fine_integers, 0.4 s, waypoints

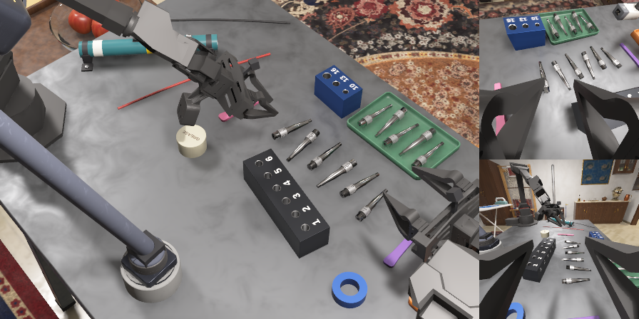R 305 -273 190, 11 99 -10, 99 -10 4, 66. L 350 40 114, 50 -47 -73, -57 -81 13, 37. Camera -340 -557 1109, 44 44 -78, 67 -74 -3
30493,-27295,19005,-13448,-12538,-12615,6600,34994,3990,11361,25409,-7316,9332,3700

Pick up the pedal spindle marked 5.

30495,-27298,19010,-13484,-12543,-12618,6600,38010,-1148,6236,29294,-3640,6702,3703
